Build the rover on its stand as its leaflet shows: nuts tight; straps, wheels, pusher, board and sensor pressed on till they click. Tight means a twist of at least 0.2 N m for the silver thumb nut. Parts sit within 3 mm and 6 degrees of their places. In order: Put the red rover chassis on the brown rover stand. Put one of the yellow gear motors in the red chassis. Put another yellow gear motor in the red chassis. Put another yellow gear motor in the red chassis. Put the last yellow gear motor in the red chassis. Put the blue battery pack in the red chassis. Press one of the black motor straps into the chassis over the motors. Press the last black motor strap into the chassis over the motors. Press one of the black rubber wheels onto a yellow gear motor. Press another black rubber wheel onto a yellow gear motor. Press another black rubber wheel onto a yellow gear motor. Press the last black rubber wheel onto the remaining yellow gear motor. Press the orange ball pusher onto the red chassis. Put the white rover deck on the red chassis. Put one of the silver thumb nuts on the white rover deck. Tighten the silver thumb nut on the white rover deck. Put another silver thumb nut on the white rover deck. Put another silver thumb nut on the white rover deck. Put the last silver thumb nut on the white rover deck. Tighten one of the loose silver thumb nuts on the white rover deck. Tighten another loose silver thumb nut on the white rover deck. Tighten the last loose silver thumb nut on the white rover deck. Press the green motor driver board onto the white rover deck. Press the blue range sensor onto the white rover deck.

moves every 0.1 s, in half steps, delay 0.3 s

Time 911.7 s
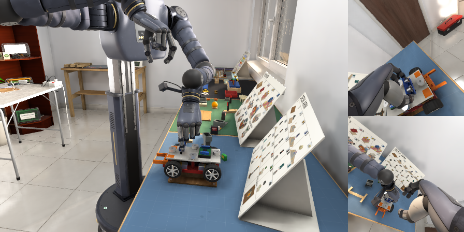C519 R486518437501600500596499473037t515521624i524573625m506573625r490540566l478539560e386483422 L506586429499600500516500599027t514483624i515426625m506455563r490457556l478458551e535542529

hold
L497500501
hold
hold
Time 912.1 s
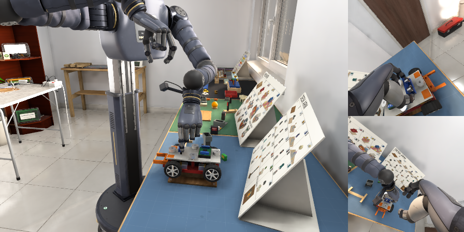C519 R487518437501600500596499473037t515521624i524573625m506573625r490540566l478539560e386483422 L506587429495600501514499599027t515483624i515426625m506455563r490457556l478458551e537541528

hold
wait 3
L500502500500504500500
L500504500499506502500
L502508501
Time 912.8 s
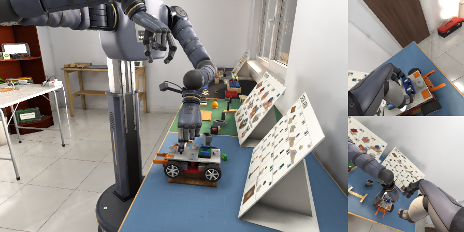C519 R486518437501600500596499473037t515521624i524573625m506573625r490540566l478539560e386483422 L505587429495600501514500599027t515482624i515426625m506455563r490457556l478458551e537541528

L502512501500502500500
hold
hold
hold
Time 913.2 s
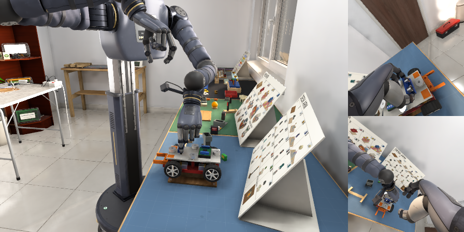C519 R486518437501600500596499473037t515521624i524573625m506573625r490540566l478539560e386483422 L505588429495600501517500599027t515482624i515426625m506455563r490457556l478458551e537541529

hold
hold
Lt502465489
hold
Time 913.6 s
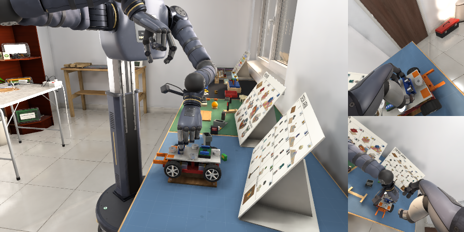C519 R486518437501600500596499473037t515521624i524573625m506573625r490540566l478539560e386483422 L505589429495600501517500598027t515482624i515426625m506455563r490457556l478458551e536541529

hold
L500504500
L500508500
L500508500e504498500
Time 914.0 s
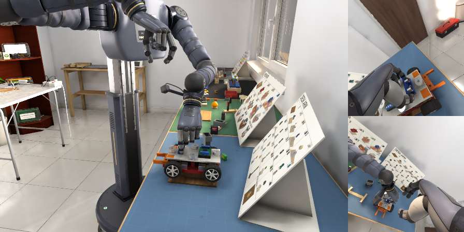C519 R486518437501600500596499473037t515521624i524573625m506573625r490540566l478539560e386483422 L505589429495600501517500598027t515482624i515426625m506455563r490457556l478458551e536541529

L500508500e508494498
hold
hold
L499500502
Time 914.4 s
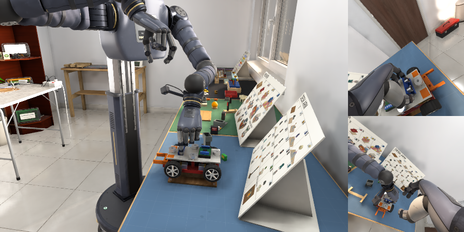C519 R486518437501600500596499473037t515521624i524573625m506573625r490540566l478539560e386483422 L505590429495600501517500598027t514482624i515426625m506455563r490457556l478458551e537541528

L501498503e510492499
L502494501e511490497
L500492500e507494497
L500492500
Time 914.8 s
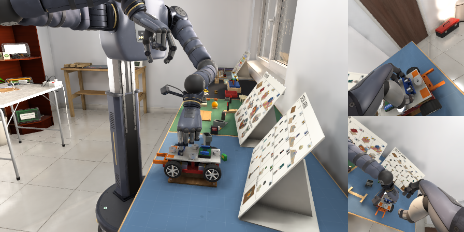C519 R486518437501600500596499473037t515521624i524573625m506573625r490540566l478539560e386483422 L505590429495600501517500598027t514482624i515426625m506455563r490457556l478458551e537540528

hold
hold
L499494502
hold
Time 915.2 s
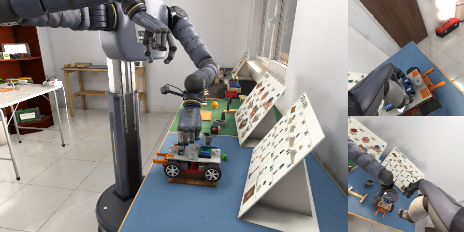C519 R487518437500600500596500473037t515521624i524573625m506573625r490540566l478539560e386483422 L505590429495600501517500598027t514482624i515426625m506455563r490457556l478458551e539539528

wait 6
R498498503
hold
hold
hold
Lt502482497i502518496
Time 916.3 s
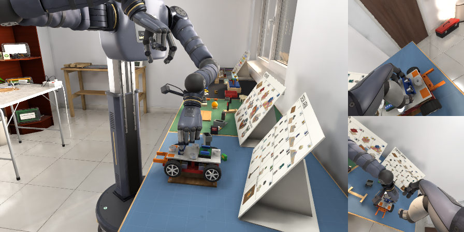C519 R486518437500600500596500473037t515521624i524573625m506573625r490540566l478539560e386483422 L506589429495600501517500598027t514482624i515426625m506455563r490457556l478458551e539539528

Lt500499500i500501500
Lt500501500i500499500
Lt500502500i500497500
Lt500503500i500497500
Lt500507500i500493500m500501503r500501502l500501501
Lt501507500i501493500m500501506r500503503l500500503
Lt501504500r500502506l500501504
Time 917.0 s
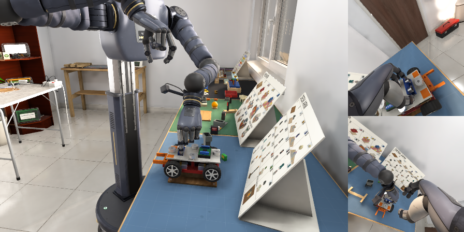C519 R486518438501600500596499473037t515521624i524573625m506573625r490540566l478539560e386483422 L505589429495600501518500598031t514485624i514423626m506455563r490457556l478458551e539539528

Lm500500506r500501504
Lm500500505l501503504
Lm500501505r500499504l501502503
Lt500499500l501501503
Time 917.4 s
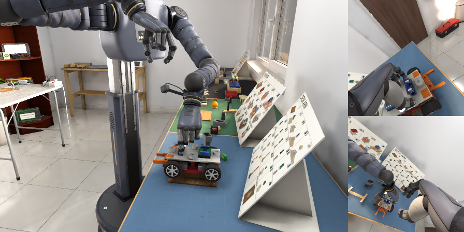C519 R486518437501600500596499473037t515521624i524573625m506573625r490540566l478539560e386483422 L505589429495600501517500598040t514492625i515416626m506456568r490460559l478459554e539539528

L500494500r500500502
L500482500r500500502l500500501
L500472500r500501501l500500501
L500472500
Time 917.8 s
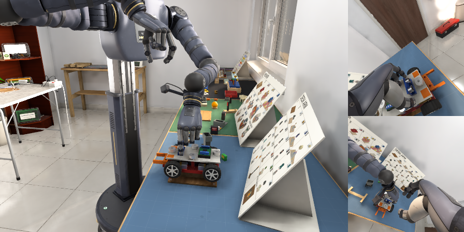C519 R486518438501600500596499473037t515521624i524573625m506573625r490540566l478539560e386483422 L505589429495600501517500598040t515491624i515416626m506457574r490459564l479461558e539539528

L500480500
hold
hold
L500498500
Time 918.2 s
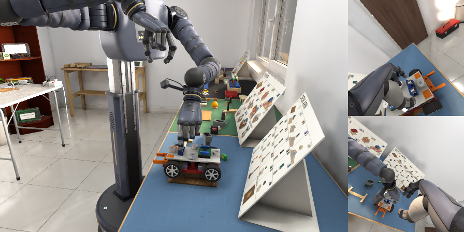C519 R486518438501600500596499473037t515521624i524573625m506573625r490540566l478539560e386483422 L505584429495600501517500598040t515491624i515416626m506457574r490460566l479461560e540537527

hold
hold
hold
hold
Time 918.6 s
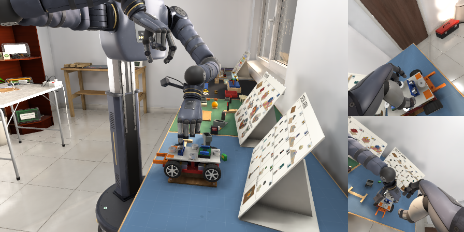C519 R486518438501600500596499473037t515521624i524573625m506573625r490540566l478539560e386483422 L505583429495600501517500598039t515491624i515416625m506457574r490460566l479461560e541537527

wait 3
R501500498
hold
R502500501
hold
hold
L509478515500498500500
L521460531500494500500
